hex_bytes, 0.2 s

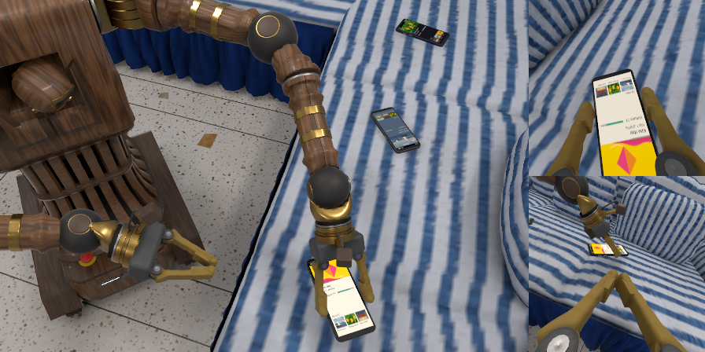R -92 667 311, 94 32 -14, -14 -4 -99, 0. L 146 752 287, 17 73 -66, -95 -5 -30, 74. Camera 1279, 0 80 60, 100 0 0

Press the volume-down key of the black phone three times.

80B7C18F68448567B2FFF7B694266F83A7B06755B3
